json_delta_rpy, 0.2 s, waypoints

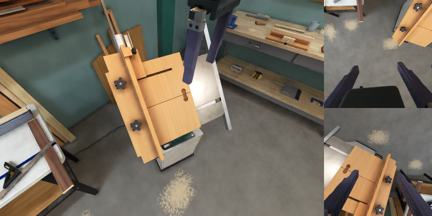R 246 -289 1415, 0 0 -100, 0 100 0, 80. L 349 -2 1596, 0 0 -100, 0 -100 0, 80. Camera 149 -57 1584, 40 -46 -79, -76 -66 0

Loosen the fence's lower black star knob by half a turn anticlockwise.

{"right": {"position": {"x": 0.1, "y": 0.0, "z": -25.1}}, "left": {"position": {"x": 0.0, "y": 0.0, "z": -25.1}}}
